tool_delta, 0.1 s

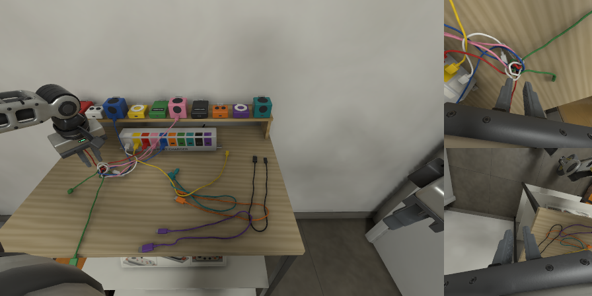R 300 310 165, -8 98 16, -90 0 -44, 19. L -383 414 405, -14 98 12, -69 -1 -73, 20. Base. Head 25 42. Camera 504, 0 67 74, 100 0 0

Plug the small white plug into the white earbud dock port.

R500500500 L521504497497491490500 B500500500
